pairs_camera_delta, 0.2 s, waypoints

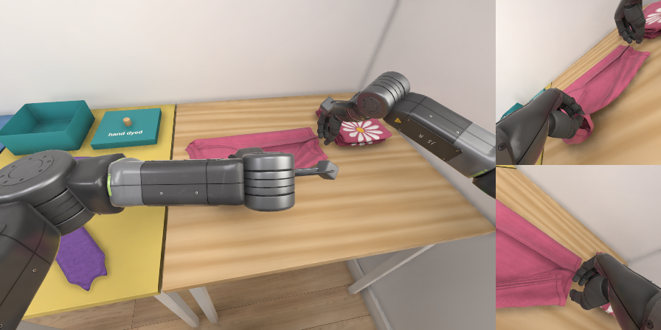R 229 -81 642, -3 68 74, -17 -73 66, 14, tips 15 32 124, 21 61 125, 4 61 125, -12 62 122, -28 64 109. L 13 40 505, -6 56 83, 17 82 -54, 0, tips 15 -51 120, 22 -59 125, 4 -55 124, -12 -53 122, -28 -55 109. Base. Camera 476, 3 -68 -73

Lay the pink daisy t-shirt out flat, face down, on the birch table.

R: position x=+0 y=+0 z=+0 grip=-1 thumb thumb_x=+0 thumb_y=+0 thumb_z=-1 index index_x=+0 index_y=+0 index_z=+0 middle middle_x=+0 middle_y=+0 middle_z=-1 ring ring_x=+0 ring_y=+0 ring_z=+0 little little_x=+1 little_y=+1 little_z=+0 | L: position x=-3 y=-16 z=+0 rotation rx=-6.8 ry=+0.9 rz=-1.1 thumb thumb_x=+4 thumb_y=-21 thumb_z=-12 index index_x=-2 index_y=+18 index_z=-7 middle middle_x=+1 middle_y=+5 middle_z=-2 ring ring_x=+0 ring_y=-1 ring_z=+0 little little_x=+0 little_y=-1 little_z=+0 | base forward=+0 left=-1 turn_left=+0.0
